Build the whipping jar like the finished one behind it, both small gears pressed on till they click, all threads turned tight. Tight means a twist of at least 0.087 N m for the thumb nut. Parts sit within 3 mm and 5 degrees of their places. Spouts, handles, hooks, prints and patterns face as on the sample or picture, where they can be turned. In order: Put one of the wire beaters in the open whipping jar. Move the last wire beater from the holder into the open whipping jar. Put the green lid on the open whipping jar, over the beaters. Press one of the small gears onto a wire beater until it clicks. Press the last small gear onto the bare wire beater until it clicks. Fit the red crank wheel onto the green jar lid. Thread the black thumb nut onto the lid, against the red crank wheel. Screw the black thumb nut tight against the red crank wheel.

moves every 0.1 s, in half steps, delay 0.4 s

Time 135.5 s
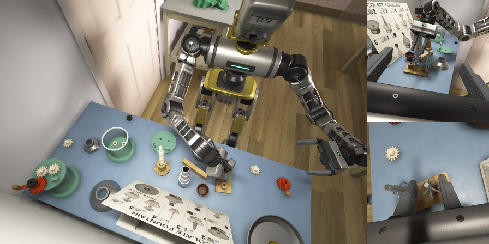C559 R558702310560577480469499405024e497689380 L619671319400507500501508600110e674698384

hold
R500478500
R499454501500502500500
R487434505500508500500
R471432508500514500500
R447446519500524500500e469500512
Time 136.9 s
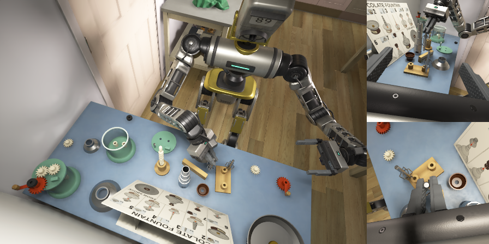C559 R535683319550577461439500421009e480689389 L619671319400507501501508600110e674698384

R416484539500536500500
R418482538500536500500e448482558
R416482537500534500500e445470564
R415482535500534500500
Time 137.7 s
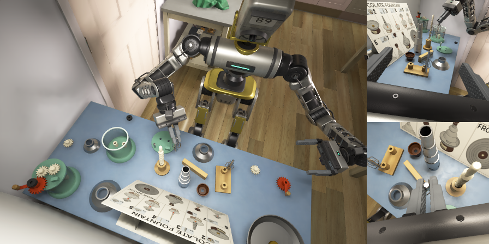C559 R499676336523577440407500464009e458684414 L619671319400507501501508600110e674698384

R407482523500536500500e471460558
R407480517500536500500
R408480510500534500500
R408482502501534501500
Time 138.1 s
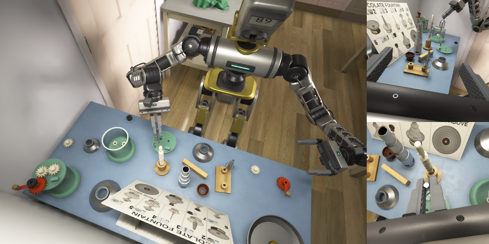C559 R479672344505577437400499491009e452678427 L619671319400507500501508600110e674698384

R414484496501534501500
R432486491500528500500
R454490490499518501500
R476496494499510501500
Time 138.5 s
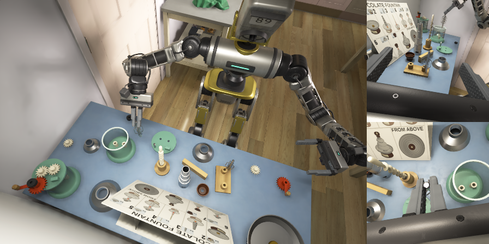C559 R459667347489577438402500518009e448672433 L619671319400507500501508600110e674698384

R491498497
hold
hold
R479502505
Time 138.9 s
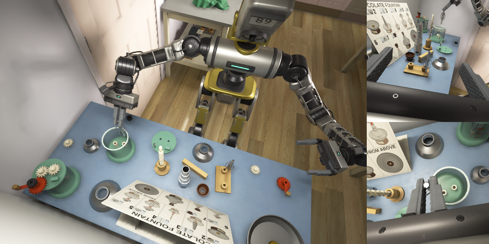C559 R446665345477577441406499535009e448669432 L619671319400507500501508600110e674698384

R456506511
R437516518e500502533
R433528519e504510534
R452552513e510524534
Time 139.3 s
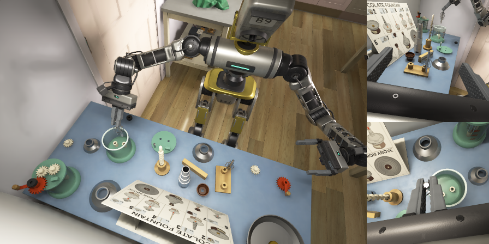C559 R443665345477577441407499536009e448669433 L619671319400507500501508600110e674698384

R478574506e515536528
R494584503e519542523
R500578500e520540519
R501558499
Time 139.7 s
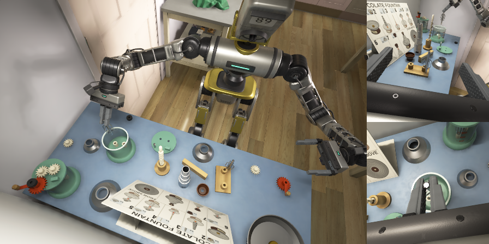C559 R431672349477577441406500535009e448672440 L619671319400507500501508600110e674698384

R500538500
R501526501
R501522501
R500520500
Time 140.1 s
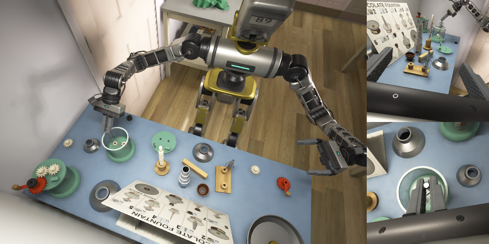C559 R430687349477577441407499535009e452679444 L619671319400507500501508600110e674698384

R500522500
R501528499500500500500
R500528500
R500518500
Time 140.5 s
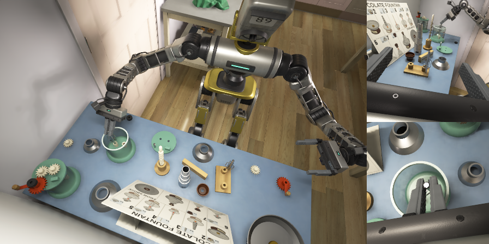C559 R430693349477577441407499536009e454682446 L619671319400507500501508600110e673698384

hold
hold
R500500500500500500514
hold
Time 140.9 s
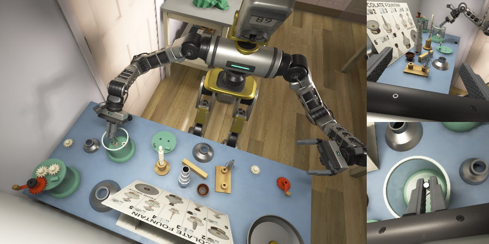C559 R430699349477577441407499536009e455685447 L619671319400507500501508600110e673698384

hold
hold
hold
hold
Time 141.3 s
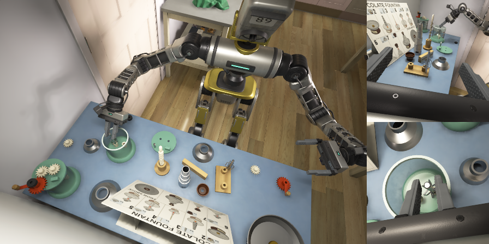C559 R430699349477577441407499536023e455684447 L619671319400507500501508600110e673698384

hold
R500476500
R504452498500498500500
R525438494500488500500
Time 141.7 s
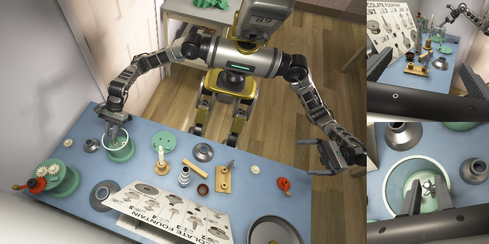C559 R430699349477577441407499536023e455684447 L619671319400507500501508600110e673698384

R552438491501478499500
R578452490500470500500e491486483
R596470488500464500540e497498483
R604482491500464500540e499502483
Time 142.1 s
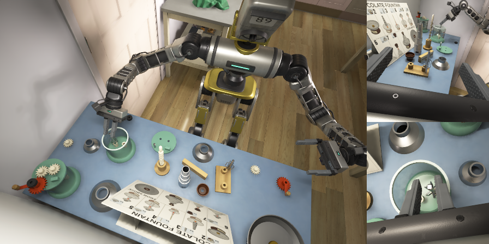C559 R433690349479577440405499532023e453681445 L619671319400507500501508600110e673698384

R606486492500464500538e499502480
R607492494501462499500e501504476
R607494494501462499500
R607496491499464499500
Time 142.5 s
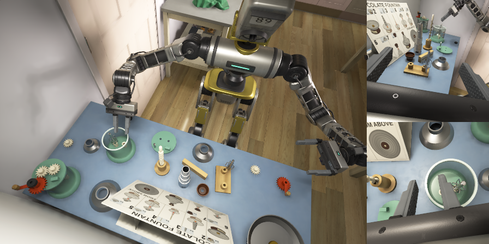C559 R452682347494578437400499508063e452679442 L619671319400507500501508600110e674698384

R607498491499464499500
R606500492501462499500
R604500491501462499500e519518439
R606502487500464500500e525522433
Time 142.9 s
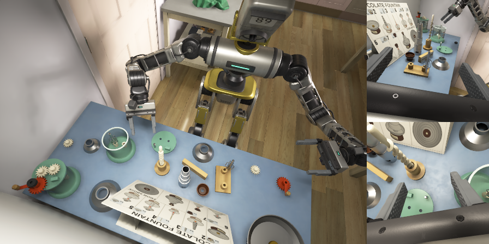C559 R476681345512578438402499480072e452680435 L619671319400507500501508600110e674698384

R606504487500464500500e529520431
R604506485500464500500
R603508481500462500500
R601508477501462499500
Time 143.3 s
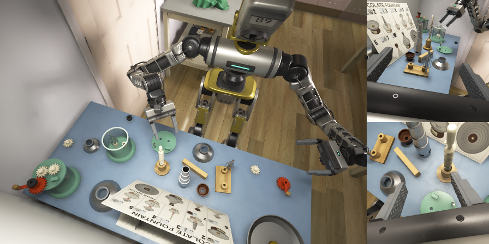C559 R496681343527578444410500457072e454682426 L619671319400507500501508600110e674698384

R600510476500464497500
R600512473499464499500
R597512470500464500500
R595510466500464500500e563502433
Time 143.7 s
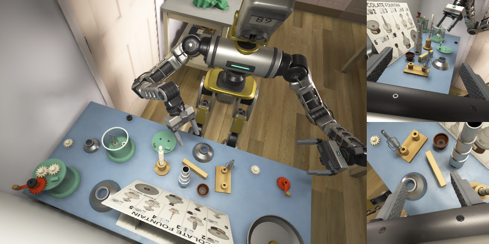C559 R522683338543578455428500430072e464686406 L619671319400507500501508600110e674698384

R594512464500464500500
R591514465500466500500
R581512466499468499500
R561510473499476499500
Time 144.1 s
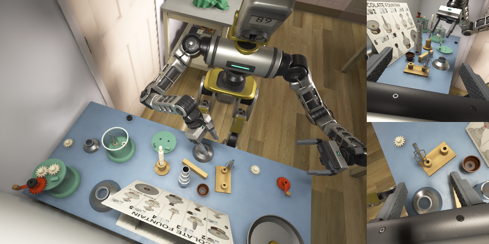C559 R543685332554578469450500413072e476687391 L619672319400507500501508600110e674698384

R540506480500484500500
R519502488500492500500
R507502496
hold
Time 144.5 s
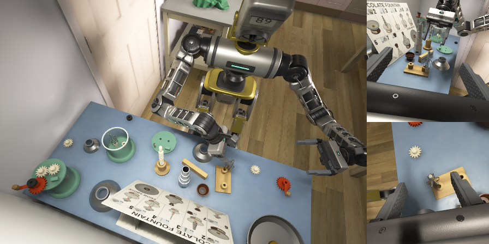C559 R561688324560578483472500404072e489684380 L619671319400507500501508600110e674698384

hold
R499498499500500500500
hold
R500504500500500500463
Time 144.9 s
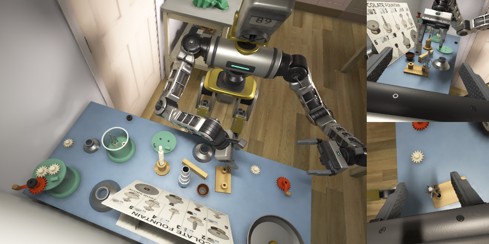C559 R564689323560578485476500403072e491683378 L619671319400507500501508600110e674698384

R499526501
R497548503500498500500
R499552501
R500548500e503526520
R500534500
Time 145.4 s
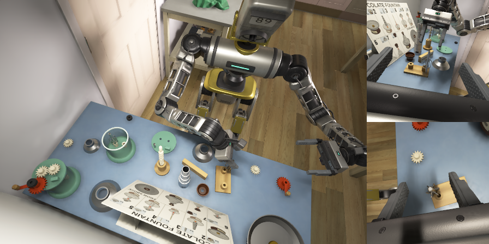C559 R564689323560578485476500403051e491683378 L619671319400507500501508600110e674698384

R500522500
hold
hold
R500500500
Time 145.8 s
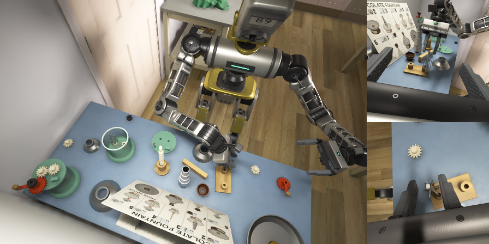C559 R564700323560578485477500403035e491689383 L619671319400507500501508600110e673698384

hold
R500500500500500500465
hold
hold
hold
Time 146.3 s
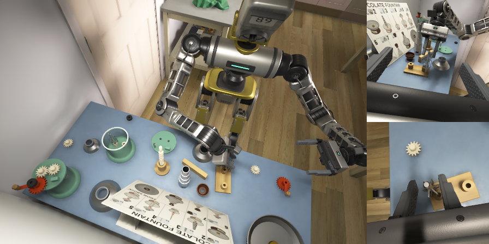C559 R564702323560578485477500403035e491689383 L619671319400507500501508600110e674698384

hold
hold
R500476500
R497452500501502499500
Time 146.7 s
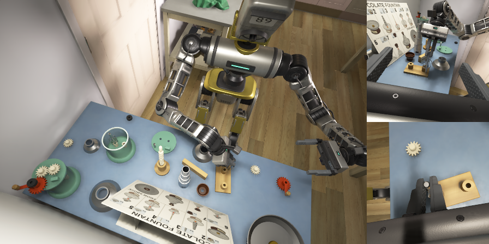C559 R564702323560578485477500403008e491689383 L619671319400507500501508600110e674698384

R483436503500508500500
R466434507500516500500
R440446512500526500500
R418466517500532500500e449504534
R410478520500536500500
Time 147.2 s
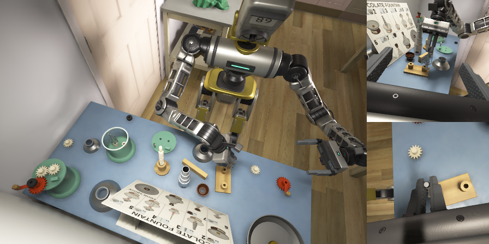C559 R562693323560578484474500403008e490686381 L619671319400507500501508600110e673698384

R409482521500536500500
R409482521500536500500
R407484523500536500500
R406482521500536500500
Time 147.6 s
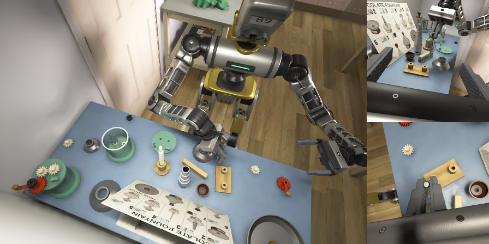C559 R546684327555578470452500412008e479685387 L619671319400507501501508600110e673698384

R406482521501536501500
R407482523501536501500e461492551
R407482523500536500500
R407482523500538500500
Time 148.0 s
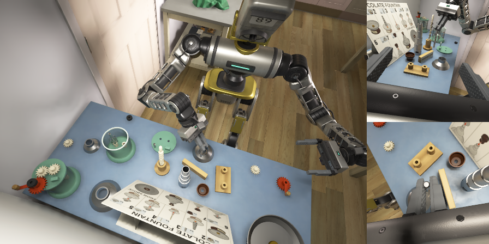C559 R525680332545578456430500429008e467684399 L619671319400507501501508600110e673698384

R407482523500538500500
R405482523500536500500
R405480523501536501500e475482550
R406480521501536501500
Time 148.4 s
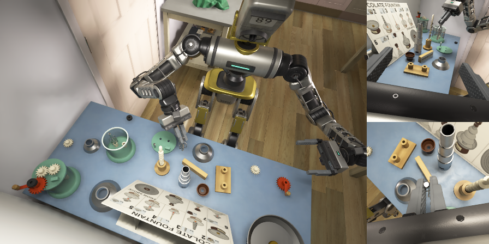C559 R507677336532578447415500448008e460683408 L619671319400507501501508600110e674698384

R406480521500536500500
R403480521500536500500
R404480520500536500500
R406478519500536500500
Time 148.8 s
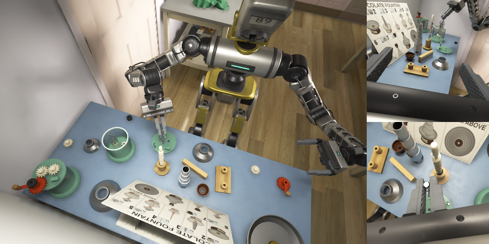C559 R484672342514578440403500477008e452677423 L619671319400507500501508600110e674698384

R411480518501534501500e492482523
R428484515501528501500
R449490510500520500500
R473494505500512500500
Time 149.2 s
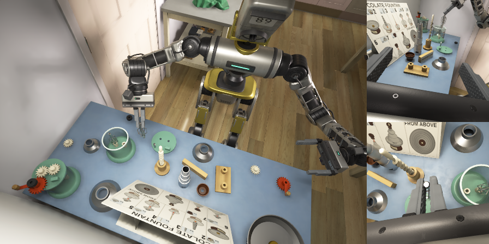C559 R465668346500578438400500501008e449673431 L619671319400507500501508600110e674698384

R490498502
hold
hold
hold
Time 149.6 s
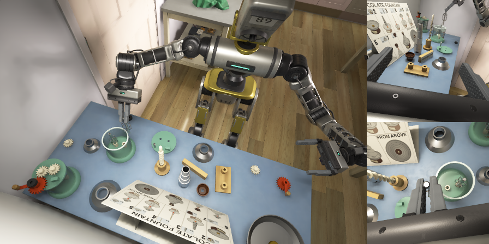C559 R451665349488578439402500519008e448670436 L619671319400507500501508600110e673698384

R477504498
R455514499
R452542499499502501500
R465568500
R482584499e522552526
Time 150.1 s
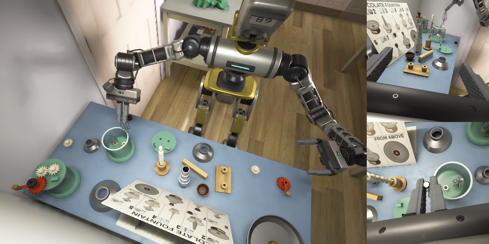C559 R450665349488579439402500520008e448670436 L619671319400507500501508600110e674698384

R494586500
R500570500
R500548500
R500534500
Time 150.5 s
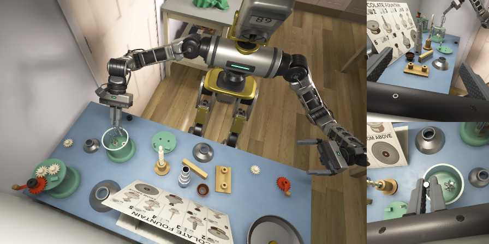C559 R441676349487578439402500521008e451677442 L619671319400507500501508600110e673698384

R500526500
R500522500
R500522500
R500526500
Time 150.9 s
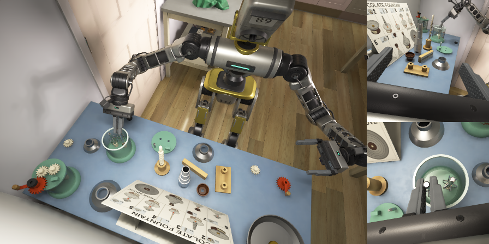C559 R441690349486578439402499521008e454683445 L619671319400507500501508600110e674698384

R500530500
R500518500
hold
R501500501
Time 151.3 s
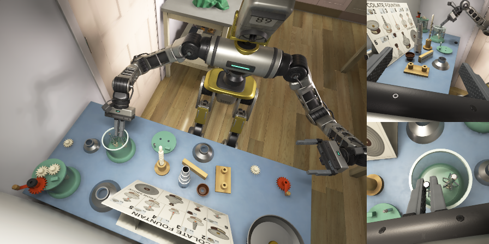C559 R441694349486578439402499521009e455685446 L619671319400507500501508600110e674698384

hold
R500500500500500500514
hold
hold
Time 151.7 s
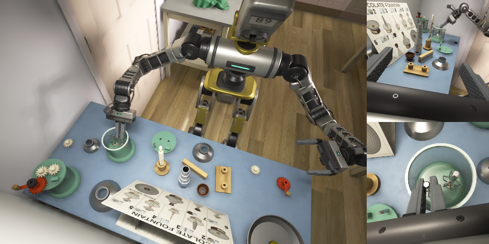C559 R441698349486578439402499521009e457686447 L619671319400507500501508600110e674698384

hold
hold
hold
hold
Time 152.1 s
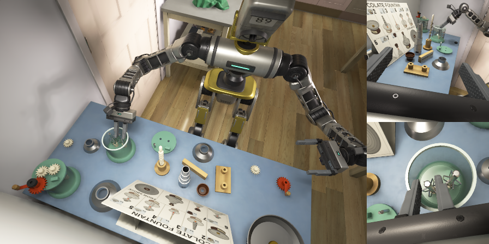C559 R441698349486578439402499521023e457686447 L619671319400507500501508600110e674698384

hold
R500476500
R504450498
R523434499503500500500
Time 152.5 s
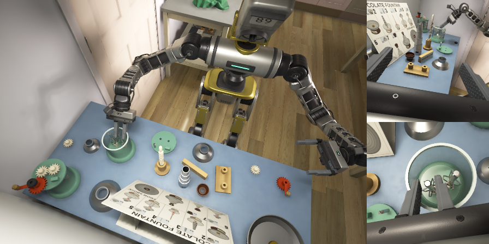C559 R441698349486578439402499521023e457686447 L619671319400507500501508600110e674698384

R547434500504502498500e481470468
R574464498507504498500e489486465
R595504498508502497540e499504469
R599534500507502498540e510520474
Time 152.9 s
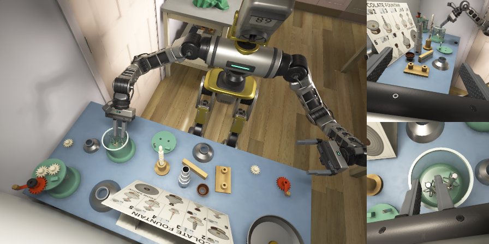C559 R442691349486578439402499521023e454682445 L619671319400507500501508600110e674698384

R596550500507504498535
R592558498507504496500
R588562497507502496500
R585564497507502498500
